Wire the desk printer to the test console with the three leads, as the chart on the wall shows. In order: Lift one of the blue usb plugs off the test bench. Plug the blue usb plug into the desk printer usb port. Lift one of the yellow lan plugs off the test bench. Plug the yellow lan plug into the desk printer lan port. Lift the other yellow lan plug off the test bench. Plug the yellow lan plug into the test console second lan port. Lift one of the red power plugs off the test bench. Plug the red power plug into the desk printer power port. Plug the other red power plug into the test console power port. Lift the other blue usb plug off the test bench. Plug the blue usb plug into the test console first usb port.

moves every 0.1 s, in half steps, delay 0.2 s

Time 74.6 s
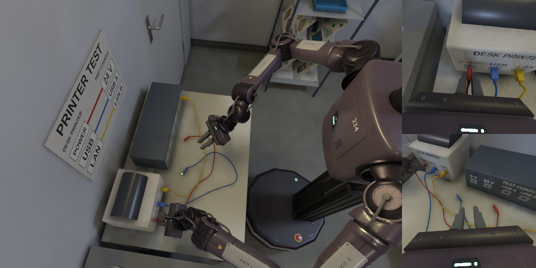C562 R497728360434571474463499593020e584675444 L459745287437577509515500599010e562676234

L482498504
L492498502
L498498500
L504498501
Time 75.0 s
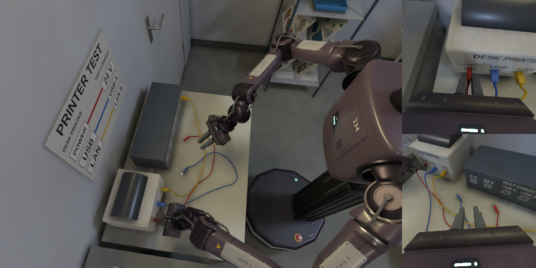C562 R497728360434571475463499593020e584675444 L457745288437577509515500599010e561676235

L504498501
hold
hold
L504498501500500502512
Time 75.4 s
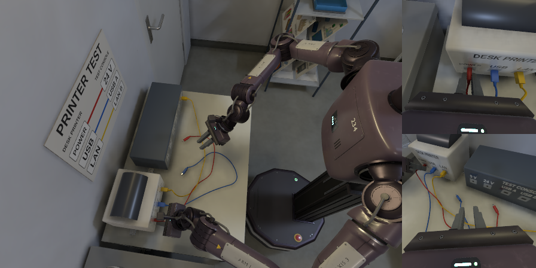C562 R497728360434571475463499593020e584675444 L457745288437577509515500599010e562676234

hold
hold
hold
hold
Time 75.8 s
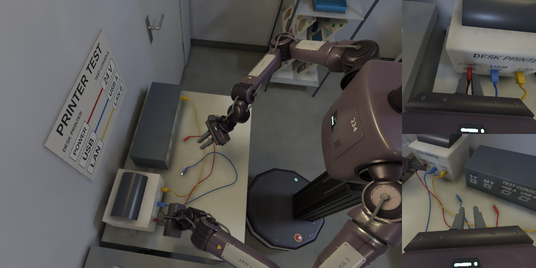C562 R497728360434571475463499593020e584675445 L458745288436576510515500599017e562676234

hold
R499500506500500498500 L504494501
R496504517502496498500 L508490500
R489508535503490495500 L514480499
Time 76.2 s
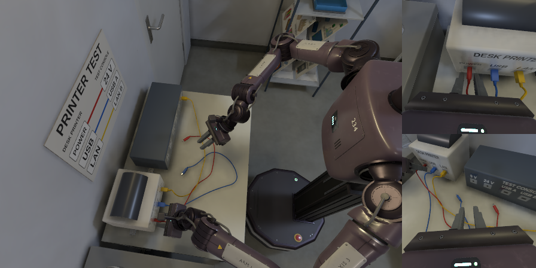C562 R497728360434571474463500593020e584675445 L458745287436576510515500599022e562676233

R482516557506484488500 L524468497
R475520573507478486500 L533458499
R473522582507476486500 L536450496
R476528575507478486500 L532454497
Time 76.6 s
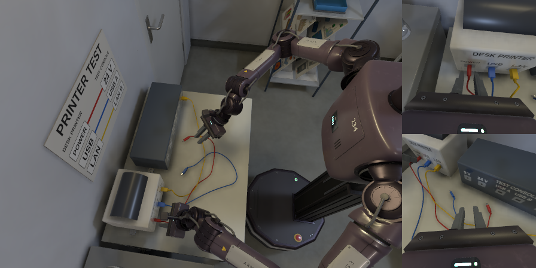C562 R493731369441576471455499589020e585673447 L462740287436576510515500599022e564675231

R477534563506482488500 L522466497
R482542539504488491500 L512480499
R485546516503494495500
R490540500
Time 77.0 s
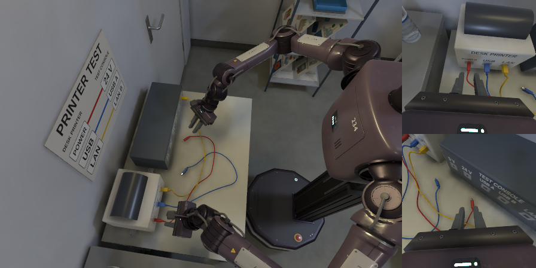C562 R488737383453582467442500582020e583669448 L467732286436576510515500599022e567671226

R495528497 L502498500
R500514498
R502504500
hold
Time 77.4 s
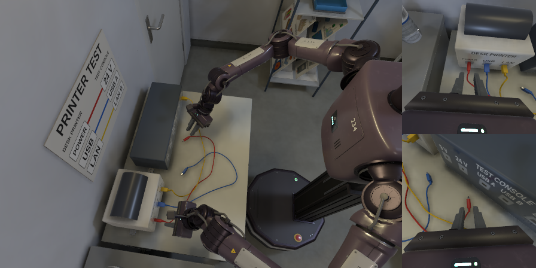C562 R485747385456583467440500580020e580671444 L467731286436576510515500599022e567670226

hold
R500504498
R497512495
R492522492
R490528490
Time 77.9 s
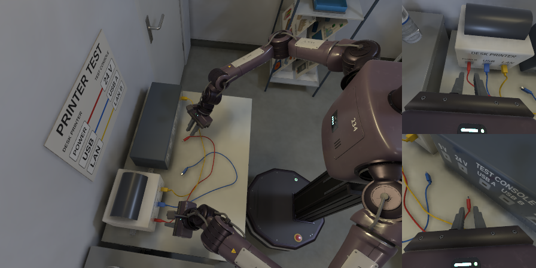C562 R485747385455583467440500580020e580672444 L467731286436576510515500599022e567670226

R489528488
R490524490
R494514493
R497506497
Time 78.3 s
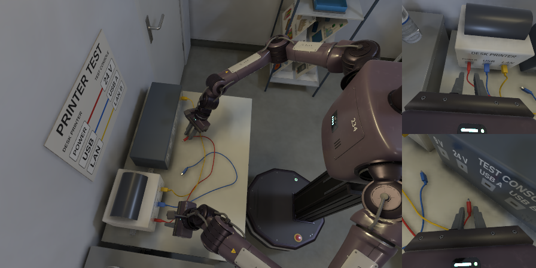C562 R482753382456583467440500580020e577674439 L467731286436576510515500599022e567670226

R500502500498500502500
R500502502498500502480
R500502502500500500500
hold
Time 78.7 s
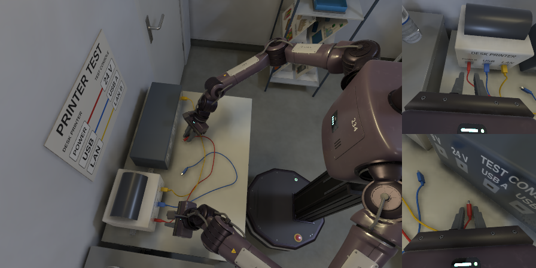C562 R481755381455583466440500580020e577675438 L468731286436576510515500599022e567670226

hold
hold
hold
hold
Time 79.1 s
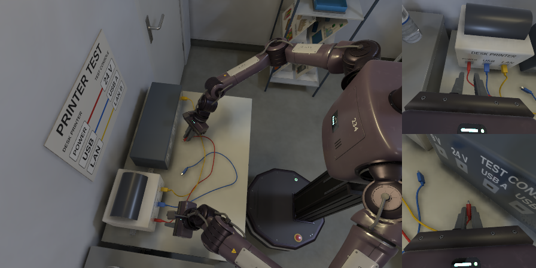C562 R481755381455583466440500580011e576675438 L467731286436576510515500599022e567671226

hold
R505494503
R507482505
R511466504500502500500
R515456501500508500500 L504498501498500500500
R515460493500518500500
